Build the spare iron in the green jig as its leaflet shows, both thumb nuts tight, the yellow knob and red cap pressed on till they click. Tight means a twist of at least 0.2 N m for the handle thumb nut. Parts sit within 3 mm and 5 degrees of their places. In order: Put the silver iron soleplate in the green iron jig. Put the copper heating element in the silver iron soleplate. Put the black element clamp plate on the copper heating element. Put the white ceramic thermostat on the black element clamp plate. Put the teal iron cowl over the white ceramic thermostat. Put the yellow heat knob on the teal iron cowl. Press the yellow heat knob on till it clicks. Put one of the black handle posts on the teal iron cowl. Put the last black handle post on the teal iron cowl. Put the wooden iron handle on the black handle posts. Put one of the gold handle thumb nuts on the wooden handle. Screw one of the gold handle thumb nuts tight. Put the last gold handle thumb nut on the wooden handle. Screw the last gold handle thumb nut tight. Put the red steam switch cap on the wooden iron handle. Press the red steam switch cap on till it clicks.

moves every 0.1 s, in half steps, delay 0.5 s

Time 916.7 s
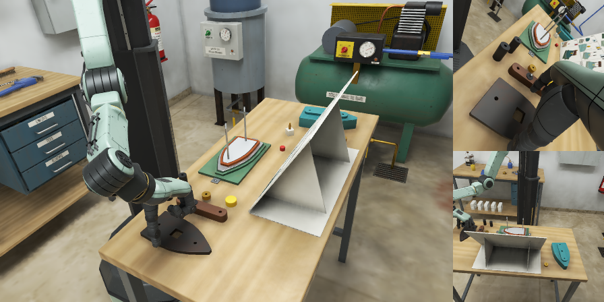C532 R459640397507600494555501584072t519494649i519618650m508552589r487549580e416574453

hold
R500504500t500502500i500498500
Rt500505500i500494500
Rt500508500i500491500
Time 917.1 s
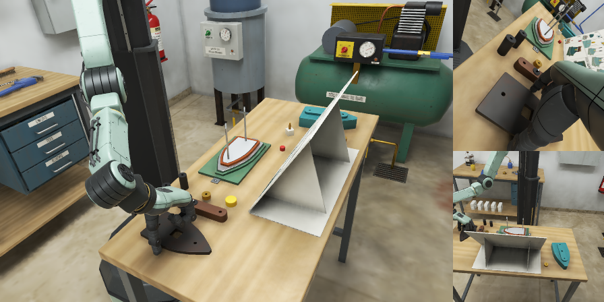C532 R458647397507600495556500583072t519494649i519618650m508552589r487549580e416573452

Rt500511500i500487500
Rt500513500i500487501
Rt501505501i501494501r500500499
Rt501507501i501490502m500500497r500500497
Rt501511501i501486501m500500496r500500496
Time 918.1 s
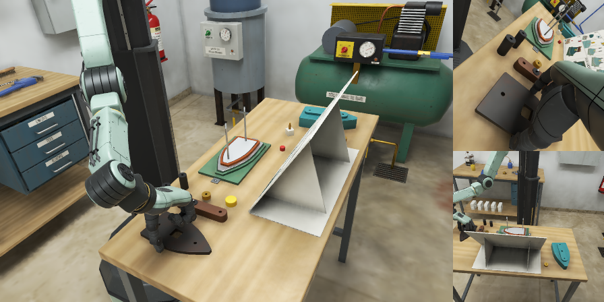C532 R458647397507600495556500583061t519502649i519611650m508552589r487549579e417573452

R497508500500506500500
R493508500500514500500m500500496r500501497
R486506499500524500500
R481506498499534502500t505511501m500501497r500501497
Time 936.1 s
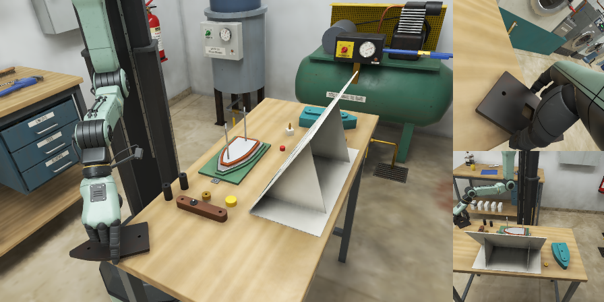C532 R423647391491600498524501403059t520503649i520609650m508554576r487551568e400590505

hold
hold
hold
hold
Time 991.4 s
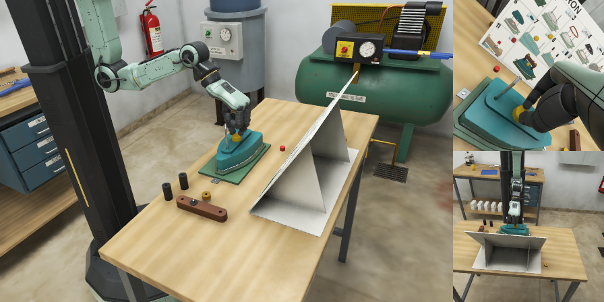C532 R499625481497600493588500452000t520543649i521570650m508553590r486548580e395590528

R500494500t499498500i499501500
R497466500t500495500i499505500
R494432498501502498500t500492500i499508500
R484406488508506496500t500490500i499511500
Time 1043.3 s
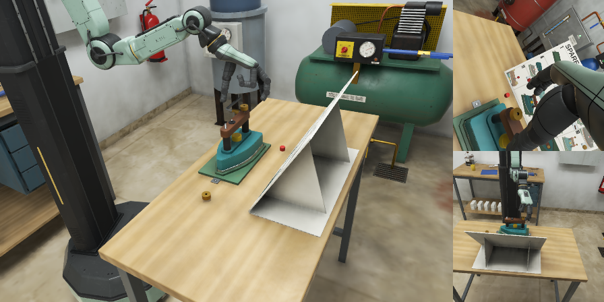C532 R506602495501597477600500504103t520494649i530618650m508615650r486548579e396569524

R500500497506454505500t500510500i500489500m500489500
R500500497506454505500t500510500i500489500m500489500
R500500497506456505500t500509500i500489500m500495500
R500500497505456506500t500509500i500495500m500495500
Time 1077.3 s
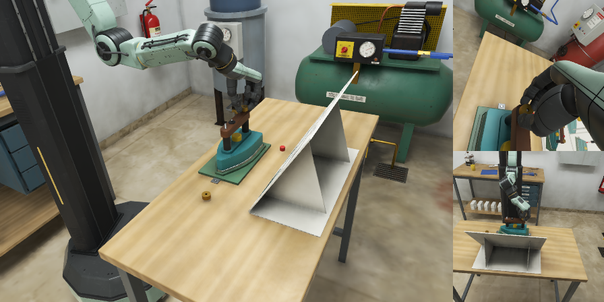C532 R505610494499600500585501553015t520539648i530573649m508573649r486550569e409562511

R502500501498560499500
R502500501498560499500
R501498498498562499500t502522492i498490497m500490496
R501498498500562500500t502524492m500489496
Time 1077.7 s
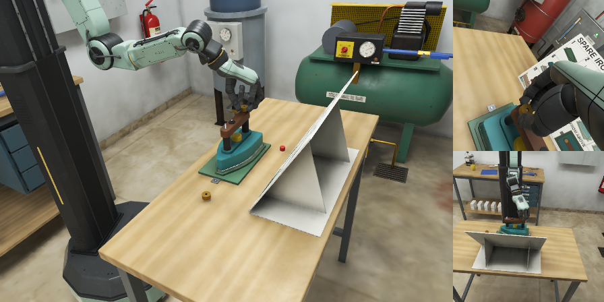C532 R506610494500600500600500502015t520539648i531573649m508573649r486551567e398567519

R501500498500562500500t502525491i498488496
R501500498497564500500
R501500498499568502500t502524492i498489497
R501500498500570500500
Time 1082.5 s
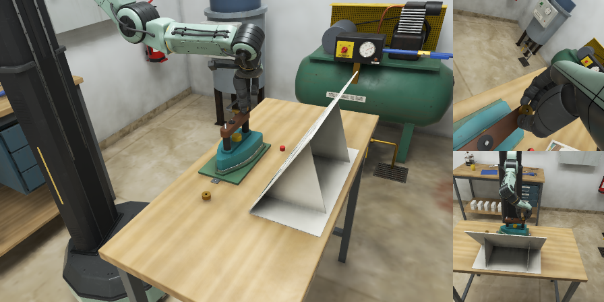C532 R506610494500600500509500600016t520538648i530572649m508573650r487548576e433543500

R499502502500578497500t502522492r500501497
R500502500500576500500t502521493i499493498m500488495r500501497
R500500500500572500500
R500500500498568499500r500501498
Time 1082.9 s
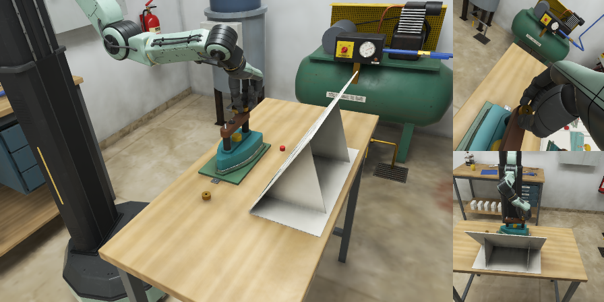C532 R506610494499600500556501583015t520538648i531571649m508573650r487548573e418556506

R500502500498564499500t501519494r500502499
R500502500498562499500t501518494i498494498m499488495
R500500500498560499500m499489495
R500500500499560502500t501517495
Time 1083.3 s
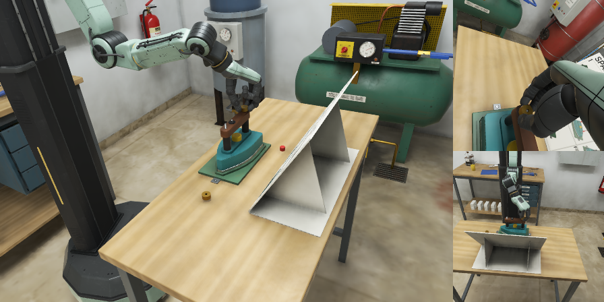C532 R506610494499600500595500531015t520538648i531572649m508573650r487550569e403565515

R500500500499560502500t501518494
R500500500498560499500t502519494i499493497m499488495
R498500499498562499500t502520494
R498500499500564500500t502521493i499492497
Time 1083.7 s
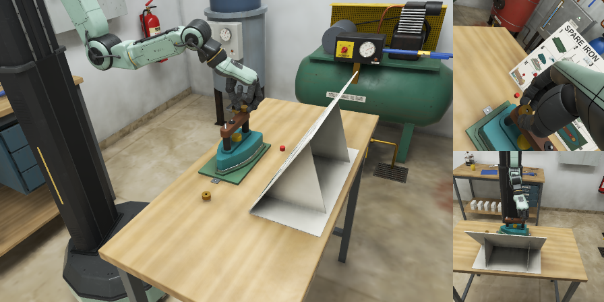C532 R506610494500600500598500482015t520538648i531572649m508574650r487552568e396568522

R500500500499566502500t502522492i498491497m500487494
R501500498499570502500i498490497
R501500498500572500500
R500500500500576500500
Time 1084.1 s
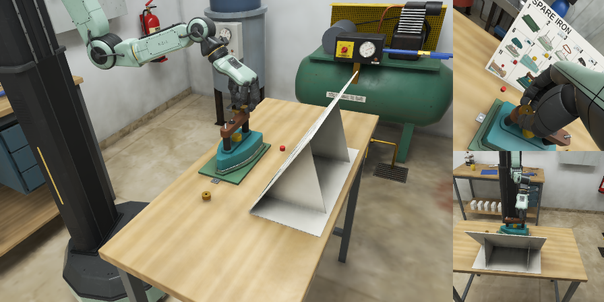C532 R506610494500600500584500445016t520538648i530572649m508574650r487552568e395569526

R500500500502578501500t501519494i498492497m500490496
R501500498502580501500t500508498i499496499m500496498
R498500499500576503500t500499500i499500500m499500500
R498500499500534503500i500501500m500501500
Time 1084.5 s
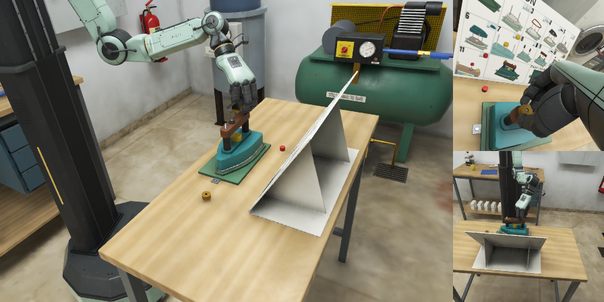C532 R506610494501600500540499408015t520539648i531572649m508572650r487552568e403566528

R498500499502482501500t501500500i500501500
R497500500500444500500t501500500i500501500m500501500
R499500502500424500500t500499500i500502500m500502500
R500500500500418500500t499498500i500504500m500504500
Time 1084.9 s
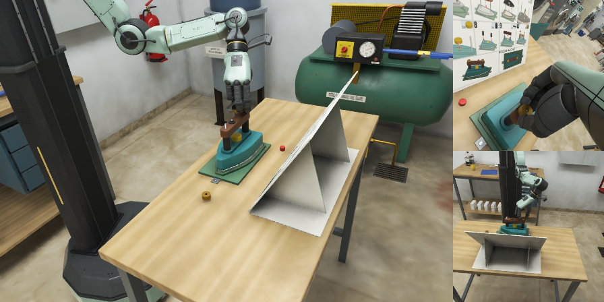C532 R506610494501600500481500402016t519538648i531572649m508573650r487552568e419559529

R501500498501420498500t499498499
R502500501501424498500m500501500
R500498500500428497500m500502500r500498503
R500498500500430497500t500499501r500497507
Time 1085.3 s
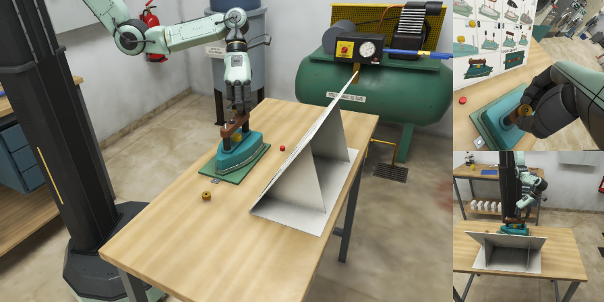C532 R506610494500600500499500400020t521535649i531575649m508574650r487552568e418560529

R500498500500434497500i500501501r500497508
R500498500500436497500r500498507
R500500500501438498500r500499505
R503498500501440498500
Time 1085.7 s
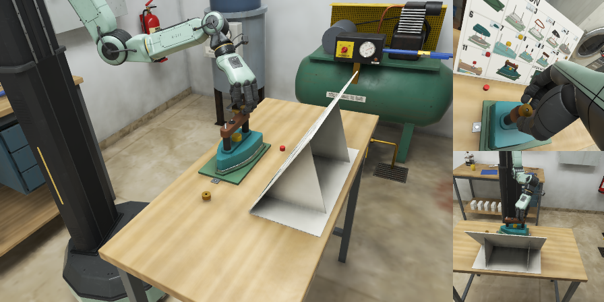C532 R506611494499600500555501416025t520534648i531578649m508578650r487552568e403566528

R503498500501440498500r500500502
R501498498501438498500
R500498500501438498500
R500498500501438498500
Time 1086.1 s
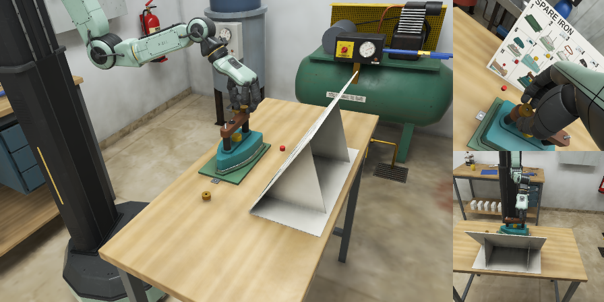C532 R505611494499600499588500453027t520533649i531579650m508579650r487548577e395569526

R501498498503434500500
R501498498502432501500
R501498498500430500500
R503500500502426501500
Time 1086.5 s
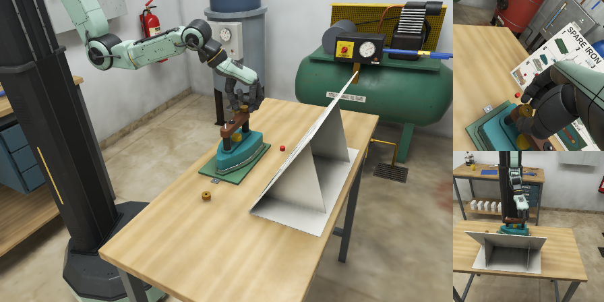C532 R506611494499600499600500491027t520533649i531579650m508579650r487548579e396568522

R501500498502422501500
R500498500502420501500
R500498500502418501500
R502498501502420501500t500503500i500496500m500497500
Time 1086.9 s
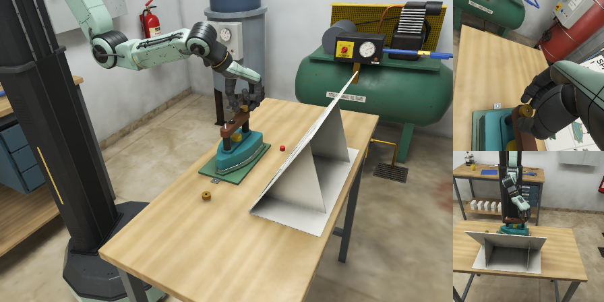C532 R506611494500600499589501546027t520533649i531579650m508579650r487548579e403565515

R503498500502424501500t500505500i500494500m500495500
R500496500500430500500i500494500
R499496502500456500500t499501500m500496500
R502498501499484502500t500506498i500497499m500498499
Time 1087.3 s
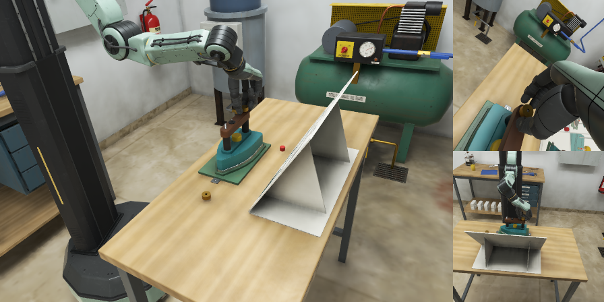C532 R506611494500600499547501588027t520533649i531579650m508579650r487548579e417556506

Rt501517495i499493497m500494497r500501497
Rt501521493i498491496m500493496r500500496
R502498501500502500500t501518494i498492497
R500498503500520500500t501520493i498491497m500493497r500500497
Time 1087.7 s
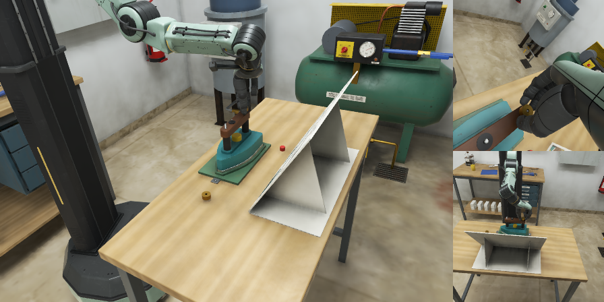C532 R506611494501600500499500600020t520535649i531574650m508575650r487548579e434543500

R500498503500542500500t501522492i499490496m499491496r500500497
R502498501500562500500t501525491i498489496m499490495r500500497
R502498501501574498500r500501497
R502498501500580497500t502525491i498488496m500489495r500501497
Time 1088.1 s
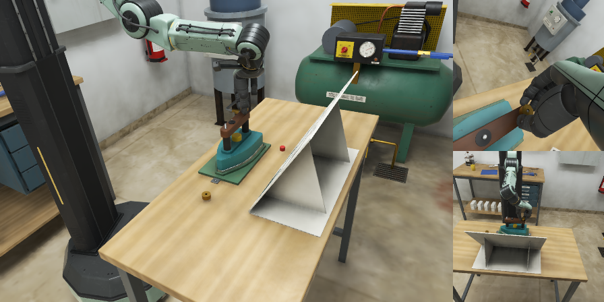C532 R506611494500600500492500600016t521537648i531572649m508573649r487548576e436540500

R502498501498580499500m500489496r500501497
R502498501500580497500
R502498501500580497500r500501498
R501498498500576500500t501517495i498493498m499492497
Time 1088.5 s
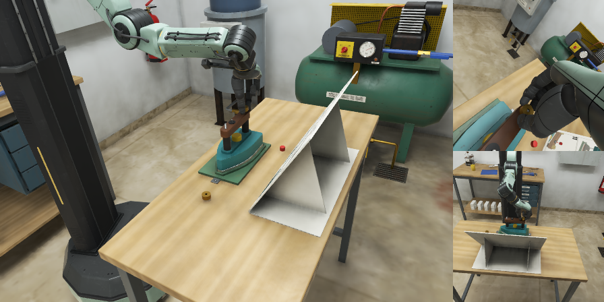C532 R505611494499600500528501596015t520538648i531572649m508574649r487548573e428548502

R501498498500568500500t500504499i500498499m500498499r500500501
R501498498498550499500t500499500i500501500m500500499
R501498498498510499500m500501500
R500500500500470500500t500500499i500501500
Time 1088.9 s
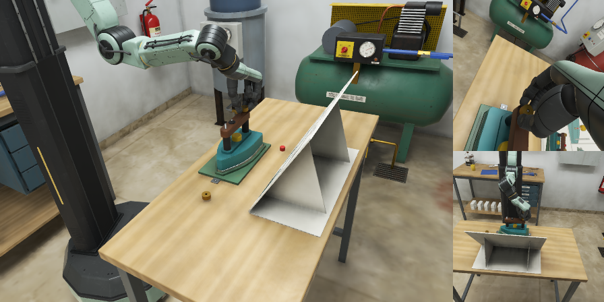C532 R505611494500600500578500562015t520538648i531571649m508574649r487550569e411561510

R498502499500444500500t500500499i500501500m500501500
R500502500500430500500t500498500i500503500m500503500
R500502500502422501500t500498500
R500500500502416501500t500498500
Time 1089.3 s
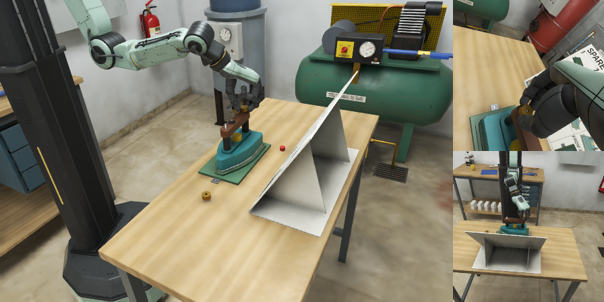C532 R506610494500600500597500524019t520536648i531573649m508575649r487550570e401566517

R500500500502416501500t499502501i499497501m500497501r500499510
R497500500502418501500t499503501
R497498500502432501500m500496500r500499508
R499496502502464501500i500497499m500499499
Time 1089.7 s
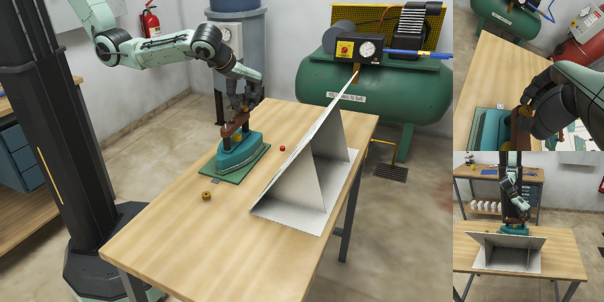C532 R506610494500600499582500557021t521535648i531575650m508576649r487550570e408563512

Rt501512496i499492497m500495497r500500498
R497498500499498502500t502521493i498488496m500491496r500500496
Rt502517495i499491497m500493498
R499498502t503517495i499491497m499493498r500500496
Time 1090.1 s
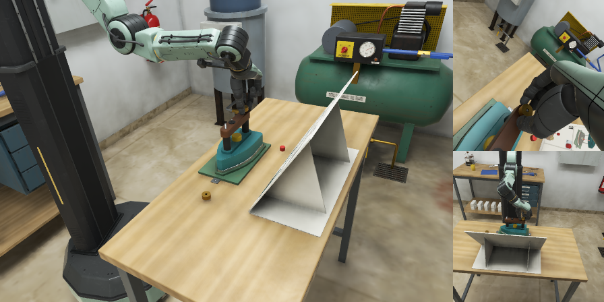C532 R506611494501600500528500596021t520535649i531575651m508575650r487549579e424552503

R499498502500508500500t503519494i498490497m499492497r500500497
R499498502500526500500t503521493i498489496m499491496r500500497
R499500502500548500500i498489497m500491497r500501497
R500500500500568500500r500501497
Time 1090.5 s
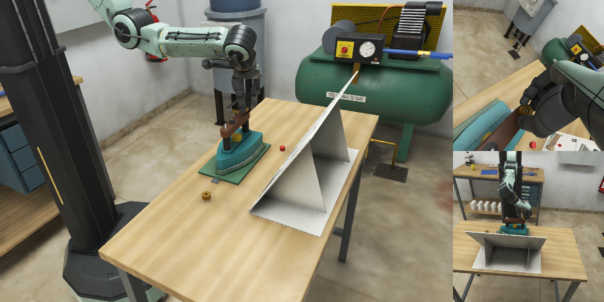C532 R506611494500600500518500598016t519538648i531572650m508573649r487548577e429548502

R500500500500580500500t504523492i498489496r500501497
R499500502498582499500t504526491i497487495m500489495r500501497
R499500502500580497500t505530488i497485494m499487494r500501497
R500500500500576497500r500501498
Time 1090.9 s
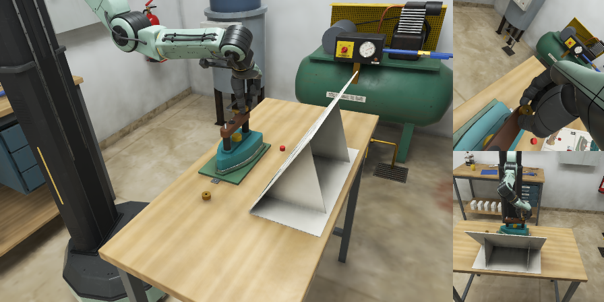C532 R506611494500600500531500595015t519538648i531571650m507572649r487548573e426550502

R500500500498572499500r500502499
R500498500498568499500
R500498500500566500500
R500498500500562500500
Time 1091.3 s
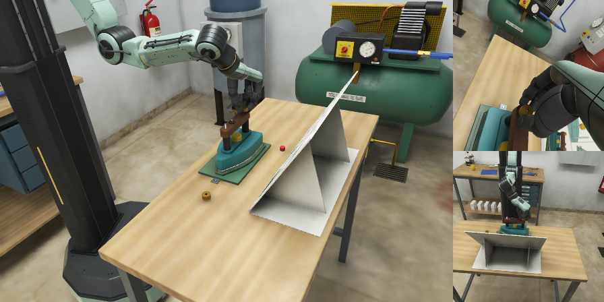C532 R506611494499600500574501567015t518538648i531571650m508572649r487550570e411561510

R500498500497552500500
R500498500497544500500t506529489
R500498500498542499500t507527490i497486495
R500498497500542500500t507529489m500486494
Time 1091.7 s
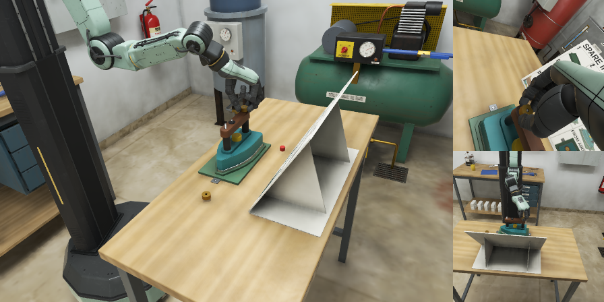C532 R506611494500600500599500512013t519539648i532571650m507572649r487552568e399567518

R500498497500542500500
R500498500499542502500t507529489
R500498500499544502500t508529489i496485494
R498498499500544500500
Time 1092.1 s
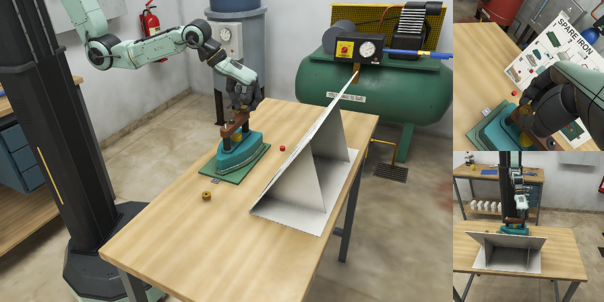C532 R506611494500600500597500477014t518539648i532570650m507572649r487552568e395569523

R498498499500546500500
R498498499499548502500
R498498499499548502500
R498498499502550501500
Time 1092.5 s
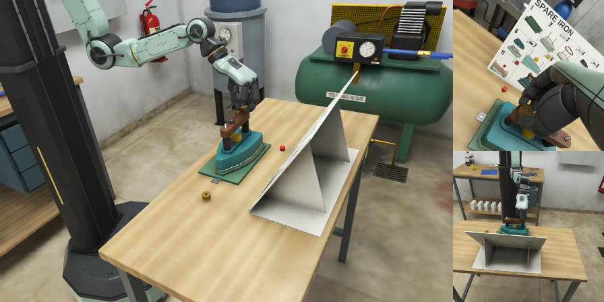C532 R506611494500600500583500444014t518539648i532570650m508573649r487552568e395569526

R498498499502554501500t511530489m499485493
R497498498500548500500
R496498499499528502500
Rt514530488m499483492
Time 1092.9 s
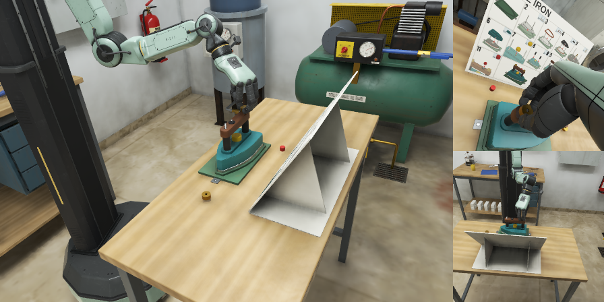C532 R506611494500600499559499419014t517539648i532570650m508573649r487552568e399568527

hold
R494498498502502501500t515531488
Rt506528489i496488495
Rt502518494i497492497m500488495
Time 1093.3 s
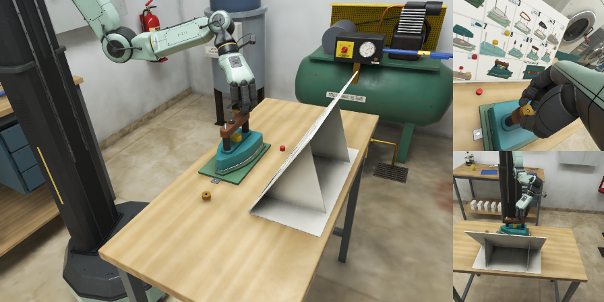C532 R506611494501600499528499404014t515538648i532569649m508574650r487552568e407565529

R496500499500500500500t500504499i500498499m500497499
Rt500499500i501500500m500501500
R494500501500500500500i501500500
R497500500t500500499i500501500m500501500
